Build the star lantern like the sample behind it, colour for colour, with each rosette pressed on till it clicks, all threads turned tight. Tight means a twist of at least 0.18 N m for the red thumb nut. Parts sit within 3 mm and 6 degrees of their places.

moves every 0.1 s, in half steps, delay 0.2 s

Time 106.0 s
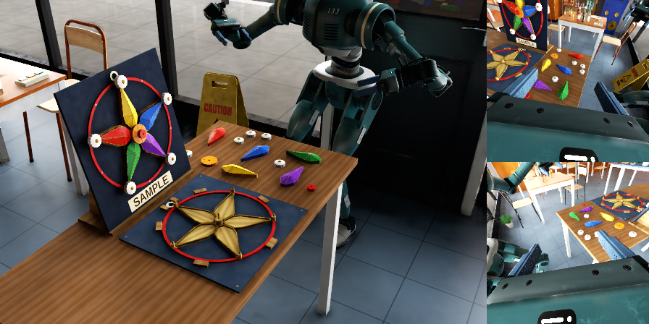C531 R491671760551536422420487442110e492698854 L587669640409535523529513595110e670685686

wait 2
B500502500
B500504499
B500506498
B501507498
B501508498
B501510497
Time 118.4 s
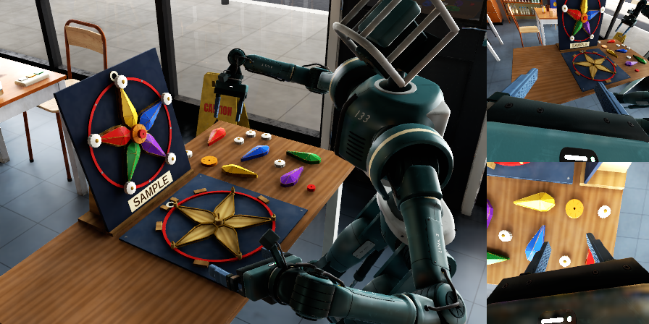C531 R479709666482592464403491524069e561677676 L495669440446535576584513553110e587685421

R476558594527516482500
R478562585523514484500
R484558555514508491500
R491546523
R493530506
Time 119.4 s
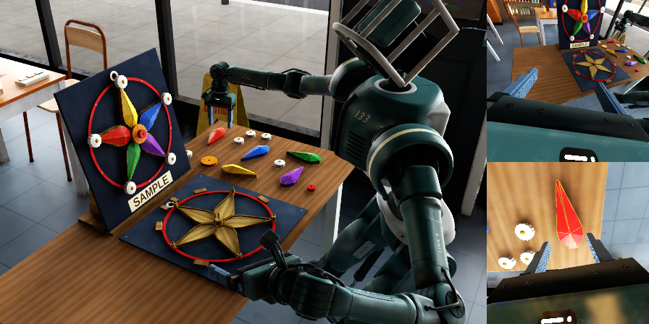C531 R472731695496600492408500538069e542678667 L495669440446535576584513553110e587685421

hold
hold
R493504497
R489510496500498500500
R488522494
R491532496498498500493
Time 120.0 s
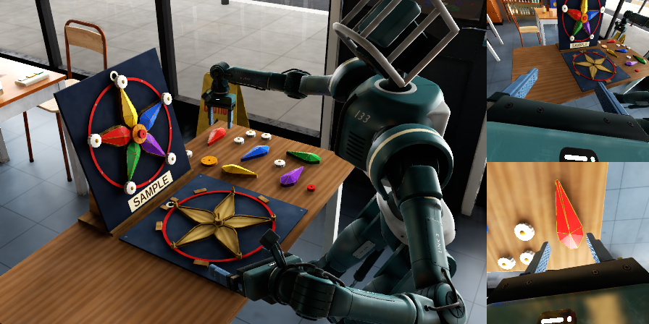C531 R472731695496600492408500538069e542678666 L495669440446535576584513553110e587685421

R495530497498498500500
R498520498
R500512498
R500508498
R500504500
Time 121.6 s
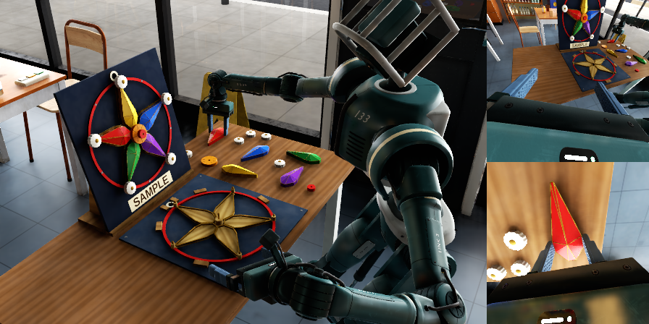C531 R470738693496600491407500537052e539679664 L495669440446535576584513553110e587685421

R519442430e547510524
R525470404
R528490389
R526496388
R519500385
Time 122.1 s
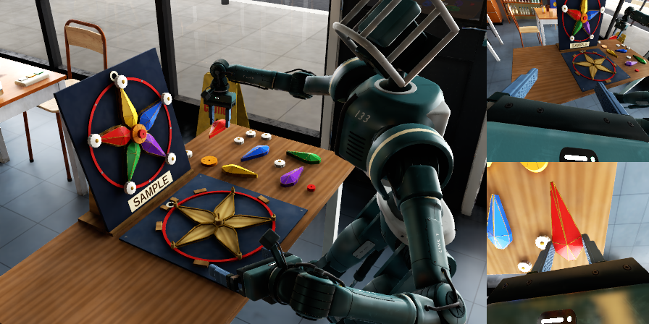C531 R473724680496600492407499537052e549680670 L495669440446535576584513553110e587685421

R511502385
R504502382e487532478
R498500384e475532471
R494500384e468518475
R490500385e460514470
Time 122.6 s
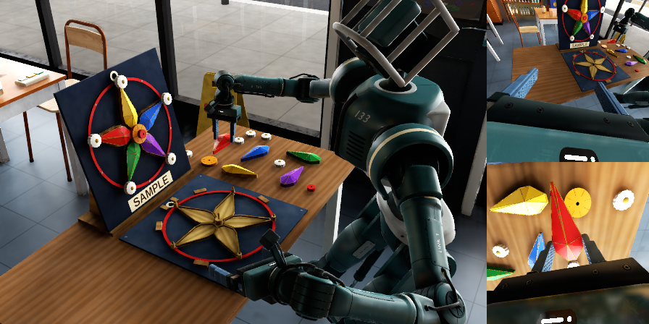C531 R478723647496600492407500537052e551687667 L495669440446535576584513553110e587685421

R490500385e456512467
R488498386e450508462
R486500386e448504459
R485500389498504500500e446502451
R484500387498512500500e445500447
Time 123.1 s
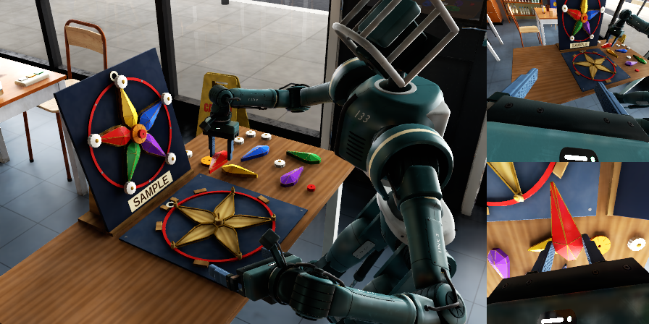C531 R476723620496600492407500537052e541689660 L495669440446535576584513553110e587685421

R484500387500520500500e444498443
R485500389500524500500e448506432
R485498389500526500500e449502428
R484500387500526500500e450494425
R484500387500528500500
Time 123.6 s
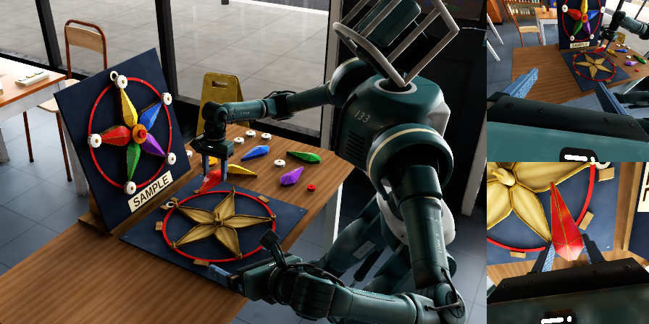C531 R472723591496600492412500548052e527689645 L495669440446535576584513553110e587685421

R487500388500528500500
R487500388500526500500
R485504389500524500500
R487512396498522500500
R491520426498516502500
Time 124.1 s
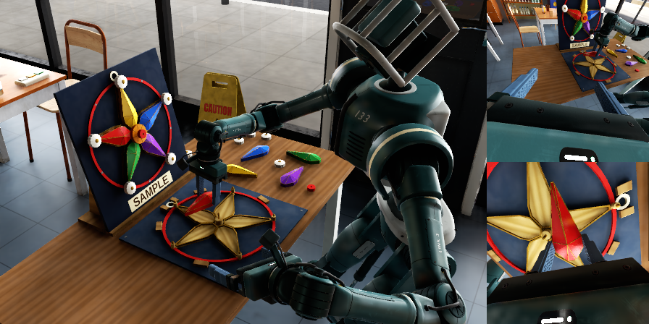C531 R468723561495600494427500568052e515688622 L495669440446535576584513553110e587685421

R495526458
R496522484
R499514496
R500506502
hold
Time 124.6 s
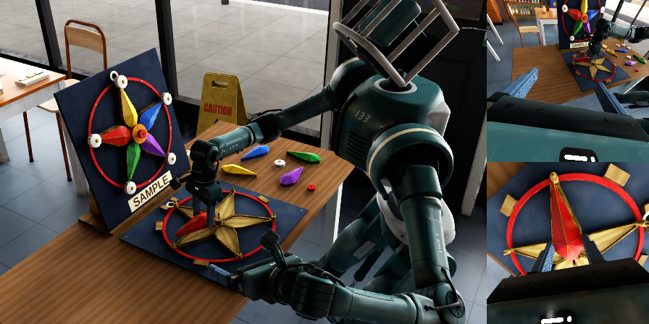C531 R466728544493600494435500576052e513688607 L495669440446535576584513553110e587685421

hold
R500500500
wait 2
R500504500
R500510500
R500518500
R500522500502502500500
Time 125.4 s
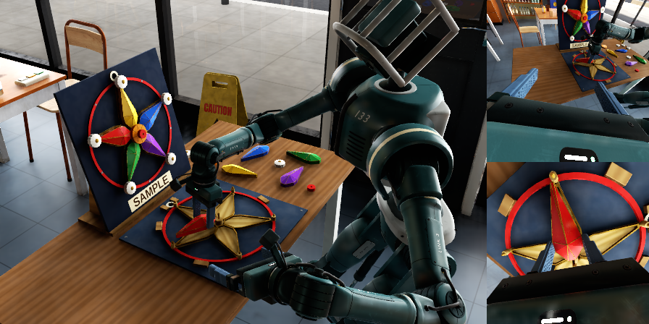C531 R466729544493600494435500576052e514689608 L495669440446535576584513553110e587685421

R500522500
R498520500
R498516500
R500510500
R500506500
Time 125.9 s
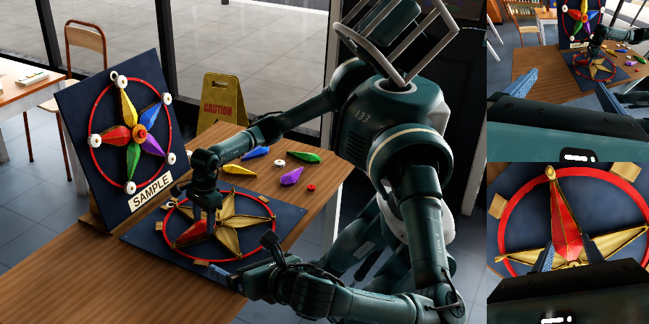C531 R466734544493600495435500576052e514690607 L495669440446535576584513553110e587685421

R500504500500500500510
R500504500500500500509
hold
hold
hold
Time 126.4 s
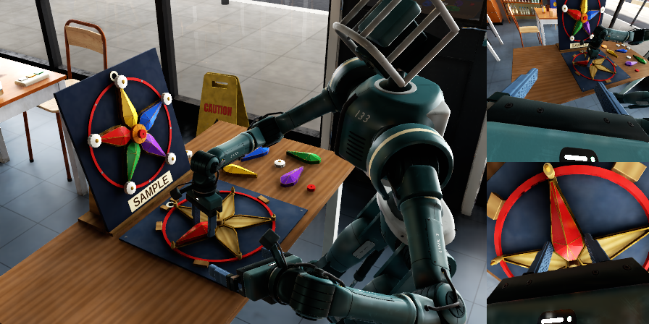C531 R466736544493600495435500576061e515691607 L495669440446535576584513553110e587685421

hold
R500482500
R501464504
R507444523498506502500e498494525
R515436546497514505508e505502550
R520452569494526508500
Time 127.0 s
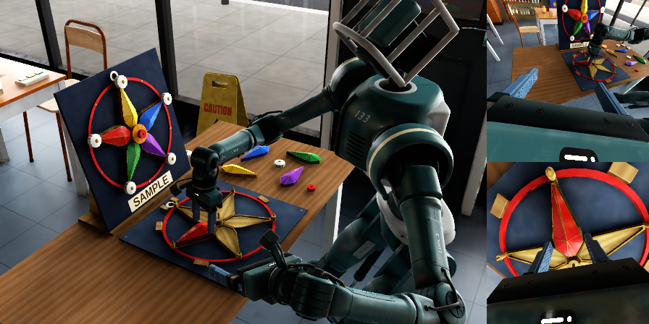C531 R466732545493600495436500576061e514690607 L495669440446535576584513553110e587685421

R523476581494534510500
R523494585494536512500
R523498585494536512500
R524500587494536512500
R524500587495538513500
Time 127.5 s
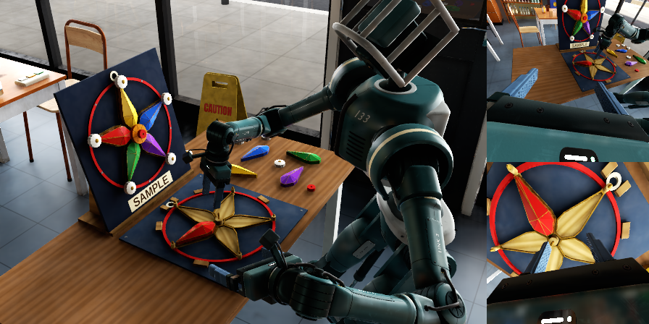C531 R472723564482598493458499591069e519693626 L495669440446535576584513553110e587685421

R524500587497538513500e557514571
R526500588499536513500
R524500589499536513500
R524500589499536515500
R524500589501536514500
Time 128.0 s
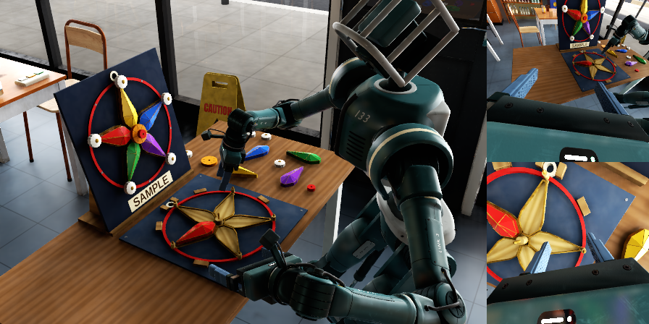C531 R479723590467594498493500600069e536696650 L495669440446535576584513553110e587685421

R525500591503536514500
R525498591503538514500
R525500591503538514500
R523508593505536511500
R521518592504530509500
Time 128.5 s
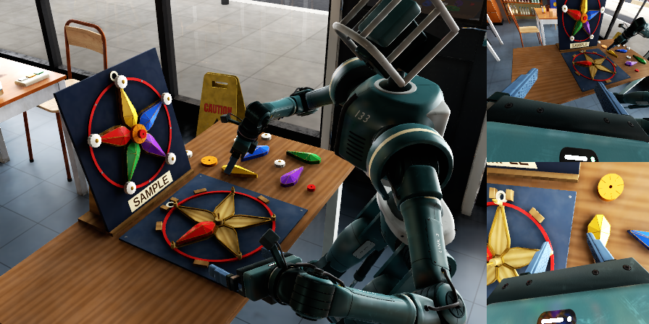C531 R484722611457590510524500597069e549693663 L495669440446535576584513553110e587685421

R509528568504520507500
R498534537
R493526514
R497514503
R498506500
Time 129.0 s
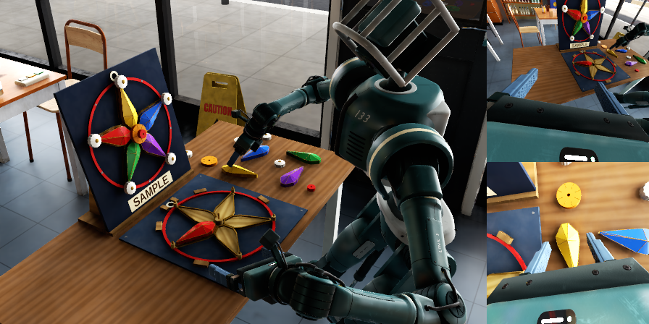C531 R487728628454586521541500591069e562685672 L495669440446535576584513553110e587685421

hold
hold
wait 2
R496506499
R489514498
R485524499
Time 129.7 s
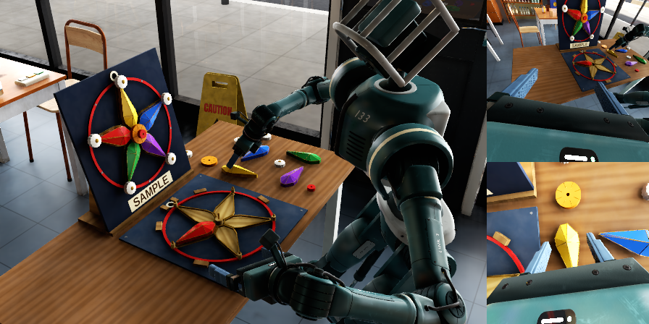C531 R486730628454586521541500591069e562686672 L495669440446535576584513553110e587685421

R488532501502500498493
R492530502
R496522501
R500512500
R500506500
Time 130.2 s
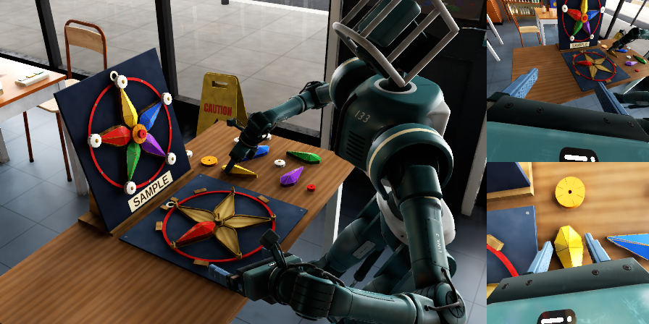C531 R483736628455587521541499591062e561689670 L495669440446535576584513553110e587685421

hold
hold
R500500500500500500486
hold
hold
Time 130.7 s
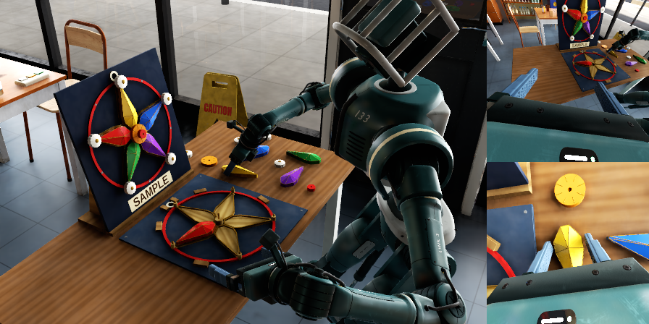C531 R483737628455587521541499591061e561690670 L495669440446535576584513553110e587685421

hold
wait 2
R500484500
R500464498500498500500
R496446491500488500500
R492442481500476500500
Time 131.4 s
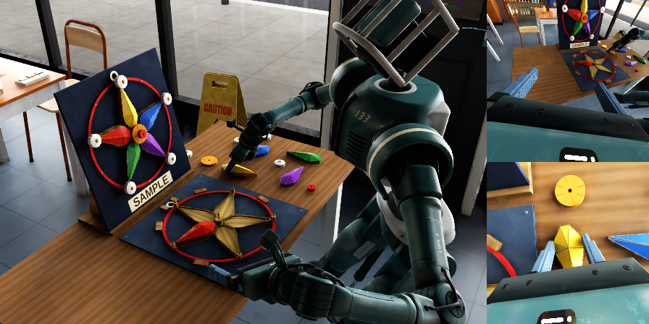C531 R483735628455587521541499591052e561690670 L495669440446535576584513553110e587685421

R488452476500468500500
R489470472498464500500
R489484470498462500500
R489488470500460500500
R489492468500460500500
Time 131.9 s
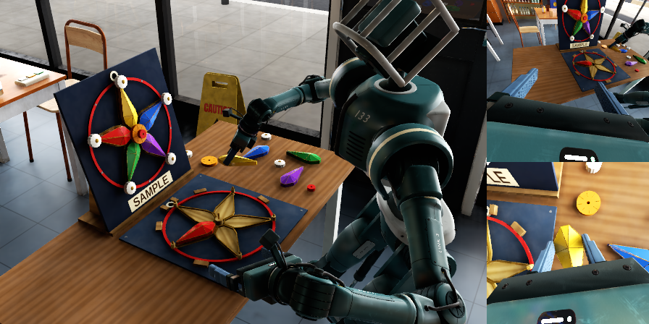C531 R481724622451587509517499598052e559684672 L495669440446535576584513553110e587685421

R491496467500460500500
R491496467500460500500
R491498467498462500500
R491500467498462500500
R491500467500460500500
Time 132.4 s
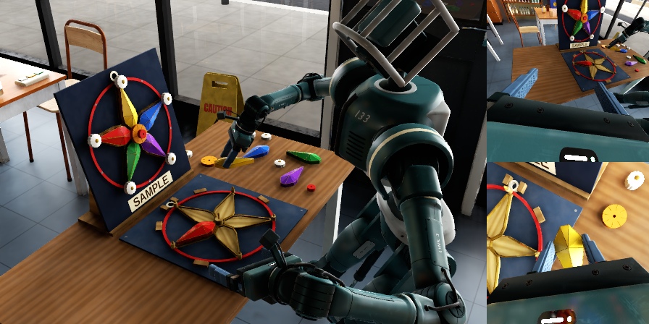C531 R479722614451587492481499598052e558683672 L495669440446535576584513553110e587685421

R491498467500460500500
R492500467500462500500
R492500467498462500500
R493500469500460500500
R493500469500460500500
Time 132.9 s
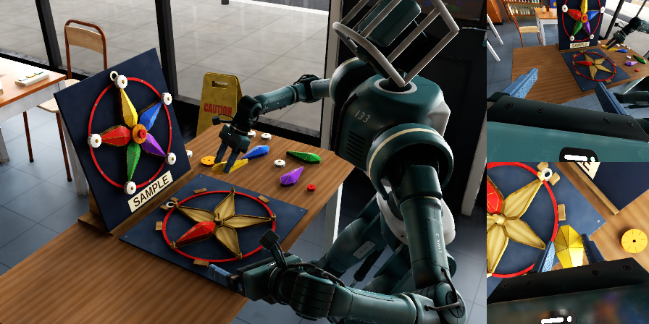C531 R477722605457587475448499586052e555684671 L495669440446535576584513553110e587685421

R492500467500460500500
R493500469500460500500
R493500469500460500500
R493500471500462500500
R493498471498462500500
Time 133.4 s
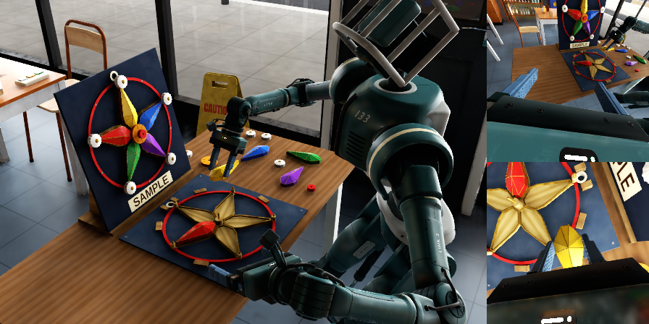C531 R475722597469587461421499561052e549686667 L495669440446535576584513553110e587685421

R493498471500460500500
R495500468500460502500
R495500470500462502500
R495500470500462500500
R493500471500460500500
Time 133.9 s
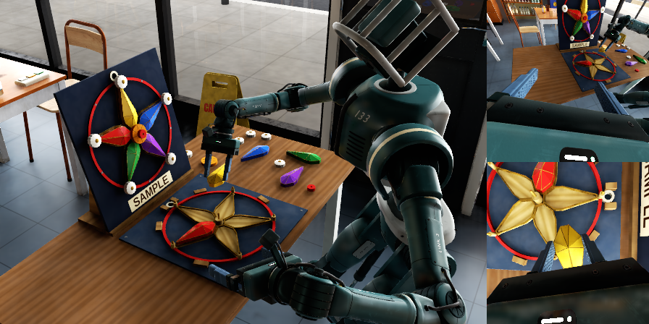C531 R473722589484587453404499530052e541688661 L495669440446535576584513553110e587685421

R493500471500460500500
R494500473500462500500
R496500472500460500500
R494500473500460500500
R494500473500462500500
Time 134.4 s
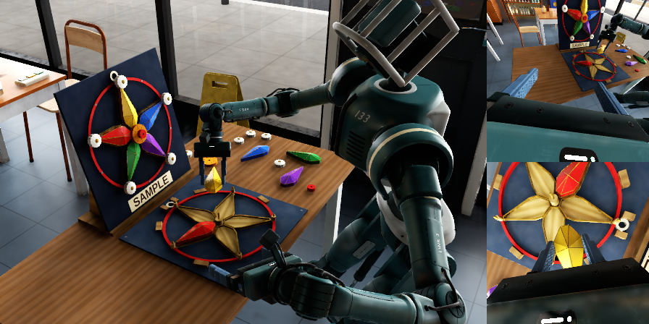C531 R472722581502587450400499494052e532689652 L495669440446535576584513553110e587685421

R494500475500462500500
R496500474500460500500
R494500475500460502500
R494500475502462502500
R494500475502462500500
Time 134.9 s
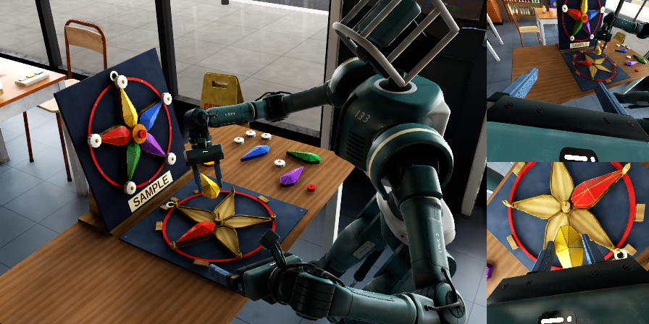C531 R470722574520587454409499459052e523687641 L495669440446535576584513553110e587685421

R492500475500460500500
R492500475500460500500
R492502475500462502500
R491506469500462502500
R489510468500464500500
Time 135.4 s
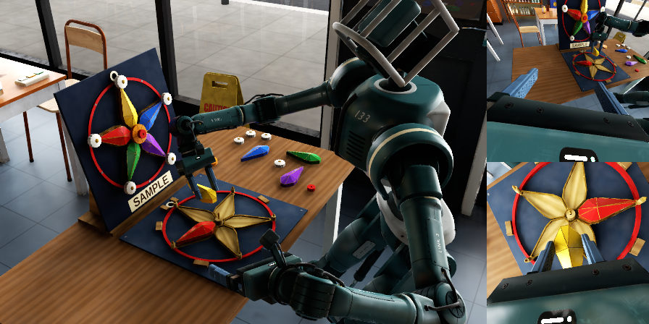C531 R468722568534587464429499430052e514683628 L495669440446535576584513553110e587685421

R489518470500474500500
R491524477500486502500
R495522489
R499514496500498500500
hold
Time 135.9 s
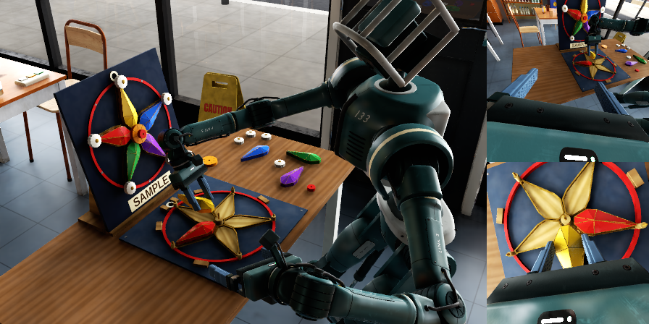C531 R466727561541587473447499415052e509679613 L495669440446535576584513553110e587685421

R500502500
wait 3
R500504500
R500508500
R502516500498500500500
R502522498
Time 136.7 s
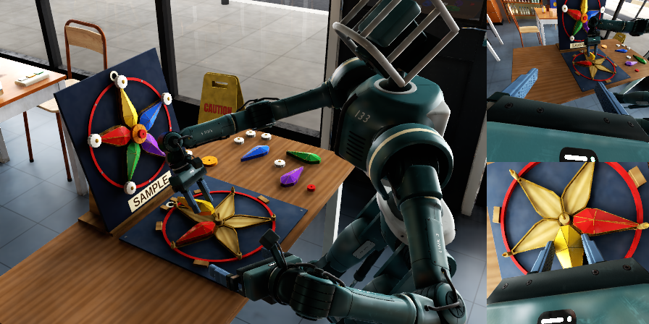C531 R466728560541587474448499415052e509679611 L495669440446535576584513553110e587685421

R502524500498500498500
R500520500
R500514500
R500510498
R500508500
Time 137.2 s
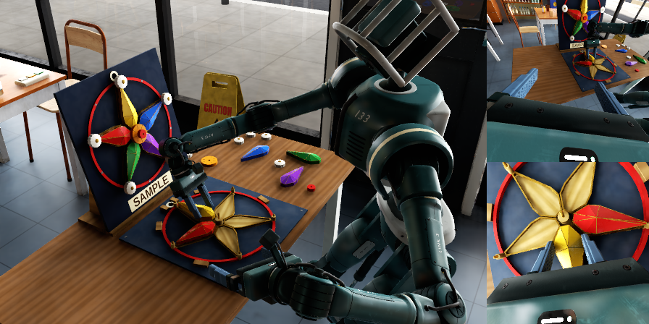C531 R466733560542586472448498415052e510681610 L495669440446535576584513553110e587685421

R500506500498500500510
R500502500498500500509
hold
hold
hold
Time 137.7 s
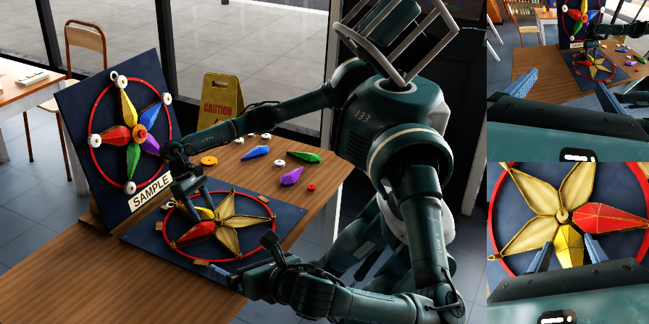C531 R466735560542586472448497415061e510681610 L495669440446535576584513553110e587685421

hold
R500488500
R500470502
R502444508
R508426517
R518428541
